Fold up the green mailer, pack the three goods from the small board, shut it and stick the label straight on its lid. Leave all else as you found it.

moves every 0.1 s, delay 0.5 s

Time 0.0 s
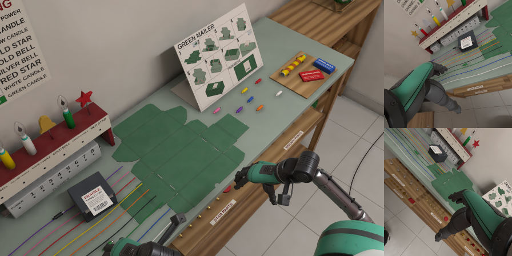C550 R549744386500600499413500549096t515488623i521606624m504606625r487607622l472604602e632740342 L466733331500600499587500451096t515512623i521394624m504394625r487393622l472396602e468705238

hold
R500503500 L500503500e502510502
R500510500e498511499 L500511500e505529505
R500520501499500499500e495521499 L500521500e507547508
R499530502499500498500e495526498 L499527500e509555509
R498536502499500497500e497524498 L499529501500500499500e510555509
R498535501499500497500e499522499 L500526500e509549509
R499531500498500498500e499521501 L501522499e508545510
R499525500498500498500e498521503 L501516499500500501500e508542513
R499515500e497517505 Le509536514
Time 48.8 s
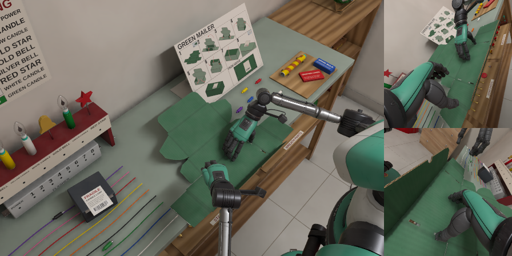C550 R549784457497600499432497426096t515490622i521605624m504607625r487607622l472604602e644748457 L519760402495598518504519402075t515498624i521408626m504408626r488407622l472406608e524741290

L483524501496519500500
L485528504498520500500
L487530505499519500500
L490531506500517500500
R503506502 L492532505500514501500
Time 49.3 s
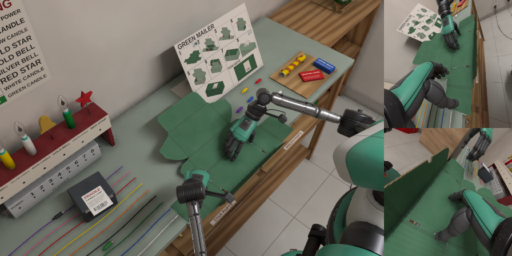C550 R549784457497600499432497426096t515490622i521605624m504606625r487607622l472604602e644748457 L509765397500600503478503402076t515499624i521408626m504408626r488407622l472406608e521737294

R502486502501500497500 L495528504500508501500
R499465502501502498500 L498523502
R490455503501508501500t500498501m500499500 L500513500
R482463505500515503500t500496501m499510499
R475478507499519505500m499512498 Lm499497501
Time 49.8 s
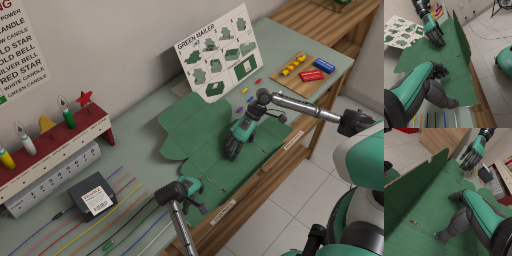C550 R549784457497600499432497426096t515490622i521605624m504606625r487607622l472604602e644748457 L502780399501600501448501414076t515499624i521408626m504408626r488407622l472406608e521739304

R473487507499520506500 Lt500498501
R473493507499520506500m500504499 Lm500497501
R473494507499520506500 Lt499497501m500496501
R473495507500519506500 L499512498499500499500t499497500
R472495507500519506500
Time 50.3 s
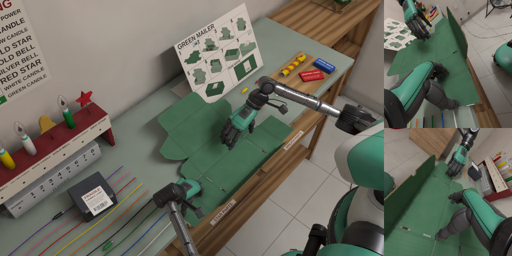C550 R545769459496600500423497437096t515489623i521605624m504600627r487607622l472604602e642745459 L502785400499600501444501417077t515500624i521408625m504409625r488407622l472406608e522740308

R471496507500520506500 Lm499496501
R471496506499520506500 Lm499496501
R470496506500520506500 Lm499495502
R470495507500520506500 Li500501500
R469496507500520506500
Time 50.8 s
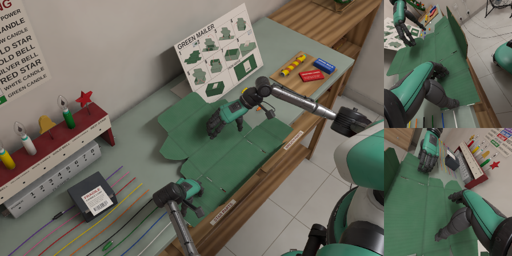C550 R530764462485599502406486470096t516488623i521605624m504606625r487607622l472604602e637747458 L501785400499600501444500417076t516499624i521407625m504409625r488407622l472406608e522740308

R469496508500520506500 Lt499497501
R469496508500520506500 Lm499495501
R468496507500520506500 Lt498497500m499494501
R467496507500520506500
R467497508500520506500
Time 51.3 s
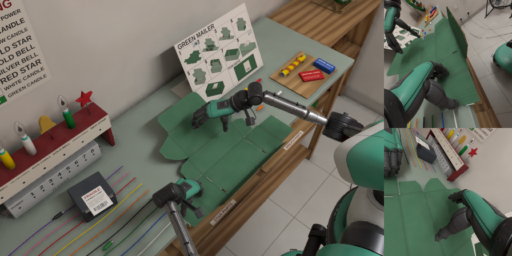C550 R515761466477597508403476504096t516488623i521605624m504606625r487607622l472604602e628750454 L501785400500600501444501417076t515499624i521408625m504409625r488407622l472406608e522740308

R467497509500520506500
R469497509500519506500
R479498506500512504500
R490501502500505501500
Lt498497501
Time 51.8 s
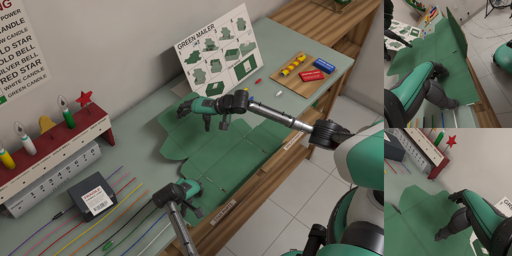C550 R499758469471594516413467537096t516488623i521605624m504606625r487607622l472604602e614752447 L501785400500600501444501417076t515499624i521408625m504408625r488407622l472406608e522740308

Lm499494502
hold
R499502501
Lm499493501
Rt517508502i500507497m500503500r500501500
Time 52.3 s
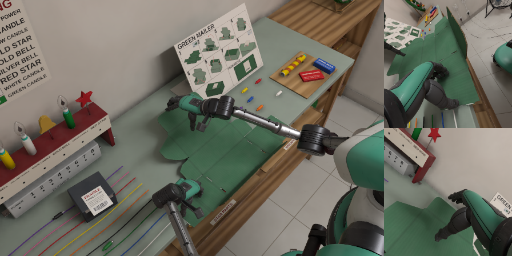C550 R491757472469593521423462552096t516488623i521605624m504606625r487607622l472604602e605751442 L501785400500600501444501417076t515499624i521408625m504408625r488407622l472406608e522740308

Rt547538497i502520490m500516497r499508497l499502499
Rt559569480i504530482m500529491r498521491l496506496
Rt539590460i505533474m500538481r496526486l492512490 Lt498498500
Rt498584453i504520482m500531481r496527481l490514487
Rt479554468m500516488r497517486l492513487
Rt484521488i501503496m500507493r499506495l496506493
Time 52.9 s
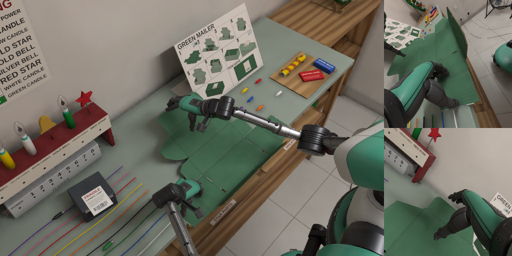C550 R491757472469593521423462552096t524492624i521608623m504608625r487607622l472604602e605751442 L501785400500600501444501417075t515498625i521408625m504408626r488407622l472406608e522740307

Rt492505498i500494504m501499501r500499501l498503496
Rt500499501i498473512m501481512r501488509l499500500 Lm499492500
Rt502497502i497453507m501454516r502467513l502485507 Lt498498499
Rt504496503i497450496m500443506r503450506l505465507
Rt504495503i499469490m500454495r503452496l506456499
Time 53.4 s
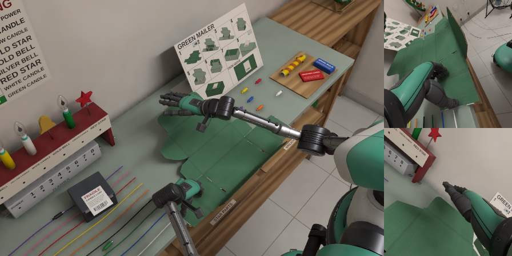C550 R491757472469593521423462552030t563600576i526639602m504651605r483641601l462618591e605751442 L501785400500600501444501417075t515498625i521408625m504408625r488407622l472406608e522740307

Rt503497502r502472493l504469494
Ri500496498m500491496
Rr500496498l501495497
R496502504i500499499 Lt498499501m500493502
R482506516497500496500r500498498l500498498
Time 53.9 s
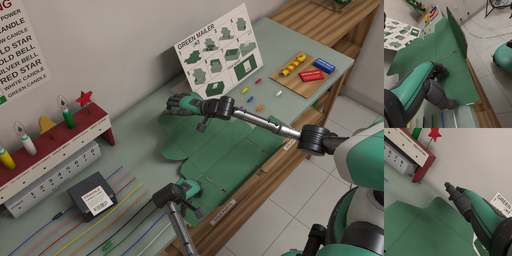C550 R491757472469593521423462552000t562598579i523587609m505600618r486598614l465593600e605751442 L501785400500600501444501417076t515498624i521408625m504407625r488407622l472406608e522740308

R469512527495500493500
R466522528494500492500 Lm500493501
R474532522495501493500
R482539515496501493500 Lt497499500
R489540509496500494500 Lm499493501
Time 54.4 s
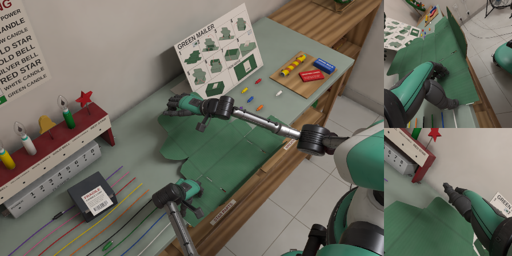C550 R489758474470593520422465552000t565596580i523580605m505584611r487579606l468569592e603749442 L501785400500600501444501417076t515498624i521408625m504408625r488407622l472406608e522740308

R500530499497500496500
R510514490498500498500
R514494487
R513480487 Lm499492501
R512472488 L500512499
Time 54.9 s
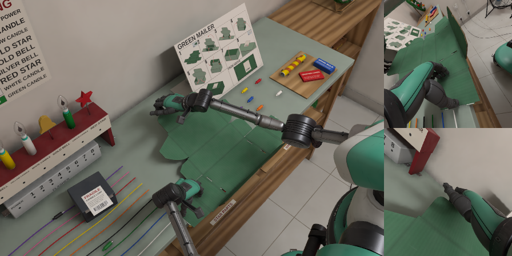C550 R478773483484598511419480555000t565596580i523580605m505584611r487578606l468569591e586732437 L501785400500600501444501417076t515499625i521408625m504408625r488407622l472406608e522740307

R512472487
R513470486501500501500l501498500
R515469484503499503500
R520467481505498507500 Lm498492501
R524466477506498509500e527518509
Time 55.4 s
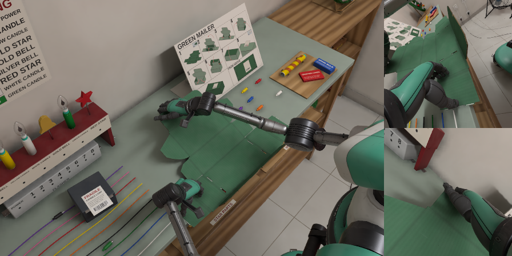C550 R484770478485598510419482555000t565596580i523580605m505584611r487578606l468570591e592739439 L501785400500600501444501417076t515499624i521408625m504408625r488407622l472406608e522740307

R527465474505497507500
R528465473502496501500l500499500 Lt499499500
R528466474497494494500
R529467474493493487500
R531469472491491484500 Lt500499500
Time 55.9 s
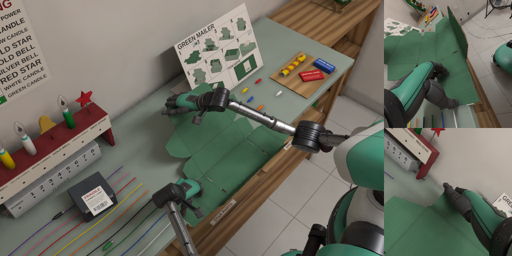C550 R494751468475596515420471552000t565596580i523580605m505584611r487578606l469569591e603748443 L501785400500600501444501417076t514499624i521408625m504408625r488407622l472406608e522740308

R533472470491491483500
R535476468492491483500
R536479467492492483500e489481505
R536483465493492483500l500501500e501469522
R537487464493493483500e515455538
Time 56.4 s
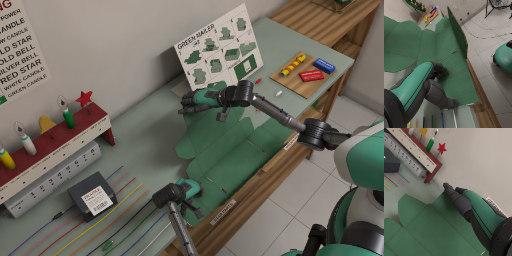C550 R508736456482598510413479546000t565596580i523580605m505584611r487578606l469568591e606747445 L501785400500600501444501417076t514499624i521408625m504408625r488407622l472406608e522741307

R538494464494495484500e521454538 Lt500500501
R538500464494496486500e520462528 Lt501500501
R537507464495497488500e517474519
R535513465495498489500e515480514 Lm499493500
R532522467496499490500i500499500e517484513 Lt501498500i500502500m500499500
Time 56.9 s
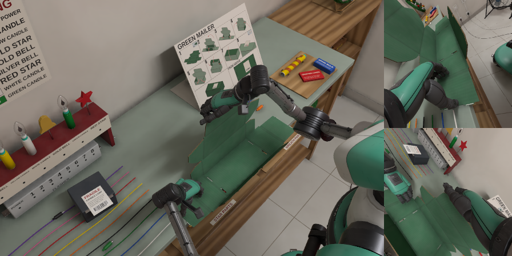C550 R530725436512599497406512532000t565596580i523581605m505584611r487578606l469568591e604733454 L501785400500600501444501417076t514498624i521408625m504407625r488407622l472406608e522740308

R526531473496502493500e520486512 Lt501491500i500505500m500502500
R513542488498506496500i500499500e524489512 Lt501484500i500508500m500505500
R500550503499509499500e525496510
R491552513500510502500e521506505 Lt501488501i500504501
R487550516500510503500i500500501 Lt501491500i500500501m500503500
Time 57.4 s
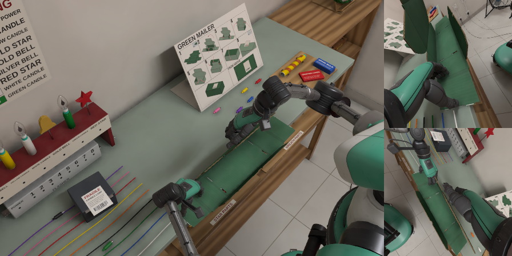C550 R549729420530595492409531527000t565596580i523581605m505584611r487578606l469569591e611721463 L501785400500600501444501417076t515499625i521408625m504407625r488407622l472406608e522740308

R484543519501509503500 Lt501494500i500499500m500502500
R481538521502509504500 Lt500496500i500498500
R479535523502509504500i500501500 Lt500498500m500499500
R480534522502509504500 Lt500499500i500498500
R483531518502507504500 Lm500498500
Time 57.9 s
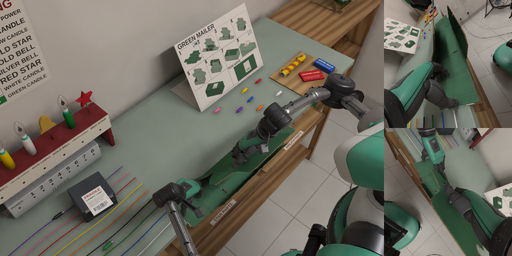C550 R552751417532594487414534537000t565596580i523579604m505584611r487578606l469569591e622718468 L501785400499600501444500417072t515497625i521412626m504408625r488407622l472406608e522740308

R488528513501506503500 Li500497500
R496522505 Lt500500501
R502516499
hold
Rm500501503
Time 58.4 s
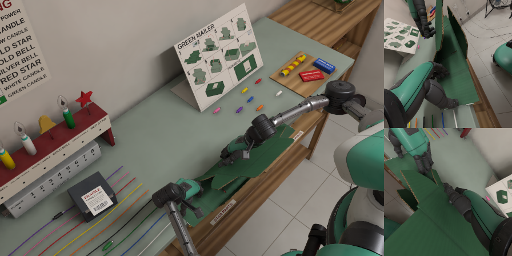C550 R544768427524596485418528551000t565596580i523580605m505584611r487578606l469569591e625725467 L501785400500600501444501417071t515497624i521412626m504410625r488407622l472406608e522740308

Rm500501504
R501507499i500499500m500501505
R501507499m500502505
Rm500502505
R501507499499500498500m500502505
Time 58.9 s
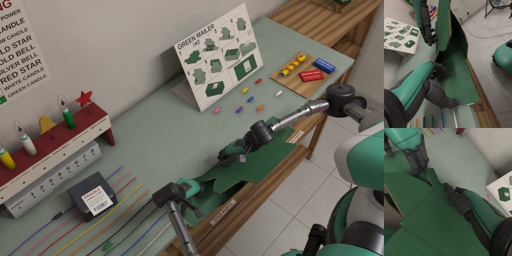C550 R542774429520597486420524554000t565596580i523581605m505584608r487578606l469569591e626728466 L501785400500600501444500417071t514497625i521412626m504410625r488407622l472406608e522740308

hold
Rm500503505
hold
hold
hold
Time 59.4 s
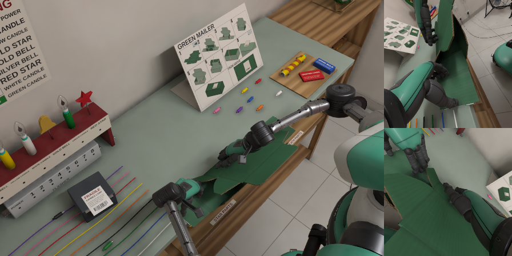C550 R542775428520597486420524554000t565596580i523580605m505583610r487578606l469569591e626728466 L501785400500600500444500417071t514497625i521412626m504410625r488407622l472406608e522740308

R498502502
R496495503
R500483500498497497500
R506470495497494496500
R512460490497491495500m500499499
R515456488497490495500m500498497
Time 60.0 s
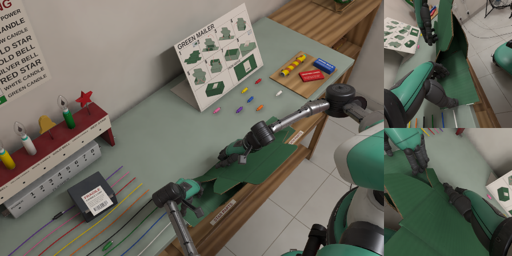C550 R542774428519597487420523555000t565596580i523580605m505584611r487578606l469569591e626728466 L501785400500600500444500417071t514497625i521412626m504410625r488407622l472406608e522740308

R513452491498490496500m500498497
R508448496499491498500
R504445499500491500500
R500446502500491501500m500500499
R492453510501492503500
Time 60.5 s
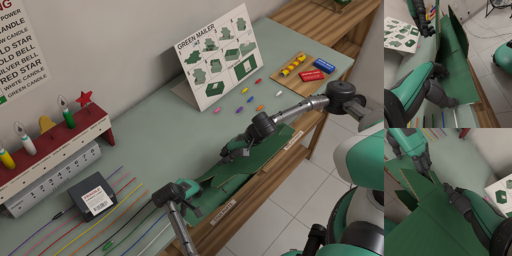C550 R545764426525596485417529548000t565596580i523580605m505586615r487578606l469569591e625724467 L501785400500600500445500417071t515496625i521409626m504411625r488407622l472406608e522740308

R483464519502495505500
R475478527502498508500
R470487531502499509500e500494501
R468492533503500510500e499495500
R468491532504500510500e499497500
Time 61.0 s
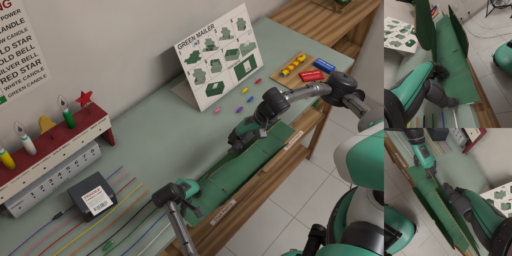C550 R550738424529595489411531534000t565596580i523580605m505584612r487578606l469569591e622715468 L501785400500600500445500417071t515496625i521409626m503411625r488407622l472406608e522740308

R472482528504499513500e502496501
R482473522505497516500
R505476512505495516500
R528488504504494515500 L502511499
R543505506501496513500 L502502499
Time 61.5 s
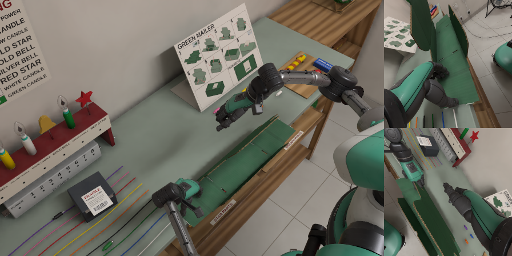C550 R538726437517598494406518530000t565596580i523580605m505584611r487578606l469569591e620711469 L501785400500600500445500417071t515496625i521409626m503411625r488407622l472406608e521740308

R546517515498499510500 L502489499
R541526525496501507500 L503470498e494488495
R536530531494503506500 L503452497t500502500i500499500e491482494
R533536535493505505500 L505446495e491480495
R533546538491506503500m499498504 L508450498
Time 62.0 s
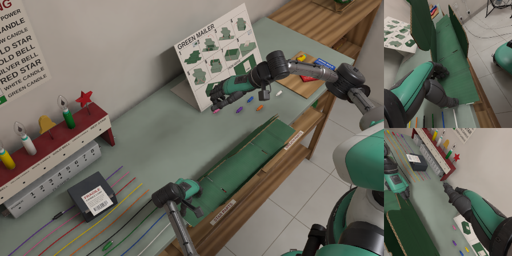C550 R534716445493600502403493525000t565596580i523580605m505584611r487578606l469569591e630710471 L501785400500600500445500417071t515496625i521409626m504411625r488407622l472406608e521740308

R531550539489508501500m499497504 L518467515499502500500
R530545537488511501500m499497503 L531488532499504500500
R530544533487513501500 L540500540499505500500
R530543530487515500500i500501501m500497501 L541501540500505500500
R528541527487516500500m500500499e510493491 L541500539500505500500
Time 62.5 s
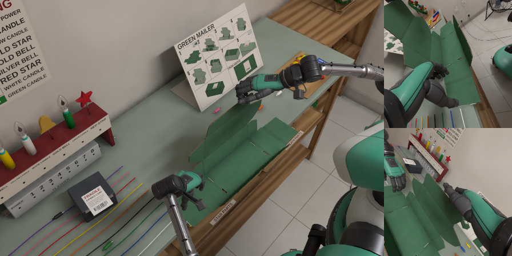C550 R553725456476597497406477527000t565596580i523580605m506586607r487580605l469569591e669704467 L502769398500600501444500417075t515498625i521408626m504408625r488407622l472406608e519735306

R525537523488515499500 L540501539500505500500
R516524515492510499500 L540504539500505500500
R507510506 L537511536500505500500
R501501501500501500500 L526527525
L513544512e510514506
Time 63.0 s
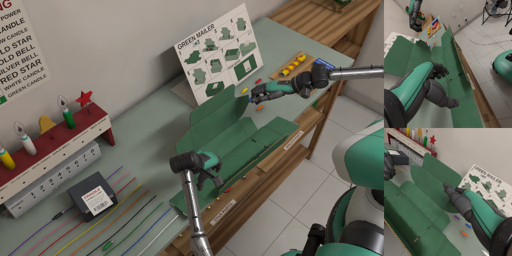C550 R568747473471594483414481548000t565596580i523580605m504583612r487578606l469569591e686691456 L517760412500600499439499420075t515499625i521408626m504408625r488407622l472406608e519733317

L504551503501500500500
L500548500
L499540499
L500530500
L500516500
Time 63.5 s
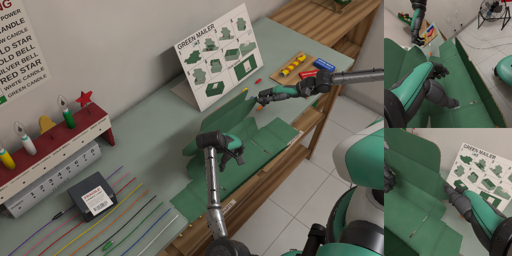C550 R575757479468592477422488561000t565596580i523580605m504584611r487578606l469569591e688690454 L536765430500600498433499426075t515499625i521408626m504408625r488407622l472406608e525733334

Lt500499499
Li500498500m500498501
Li500497500
Lt501497500
L499514498
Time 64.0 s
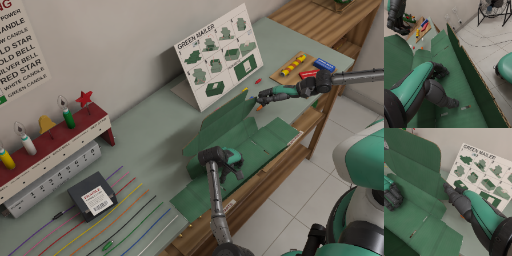C550 R575757479468592477422488561000t565596580i523580605m504584611r487578606l469569591e688690454 L537785431500600500433500426075t515500625i521409626m504409624r488407622l472406608e529741333

Li500496500
R498501503 Lt501497501
Lm499498502
hold
R499501502 Lt502496501i499496499
hold
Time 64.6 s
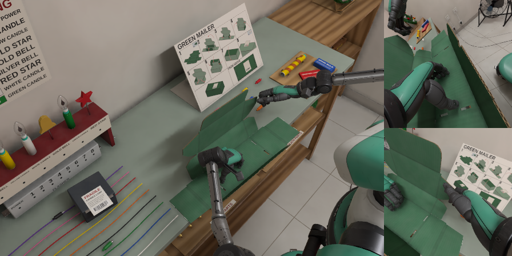C550 R575757479468592477422488561000t565596580i523580605m504584611r487578606l469569591e688690454 L537785431500600501433501426076t514500624i521409626m504408625r488407622l472406608e529741333

Li500501500m499497502
Rt502498501i499501502 Lm499496502
Rt511478514i498506511m500491497r500495499l500499500 Lt502494501i501502501
Rt506447533i495515518m500473486r501480491l501493497 Li500501500
Rt479419542i494518516m501465472r502467476l505478487 Li500501500m499495502
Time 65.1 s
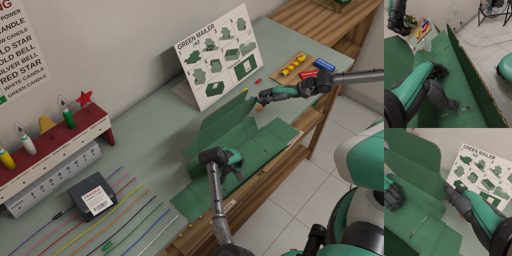C550 R575757479468592477422488561000t565596580i523580605m504584611r487578606l469569591e687690455 L537785431500600501433501426078t515501624i520405625m504409625r488407622l472406608e529741333

Rt443412530i494514508m502472471r503469465l509473476 Lt502493501
Rt446440514r502481471l511480475
Rt468468500i498505500m501496491l508492482 Lt502493500m499495502
Rt491488497m500498494r500498494l503497491 Lm499495502
Rt495495498m500498496l501499496
Rt495498499l501500498 Lt502493501m499495502
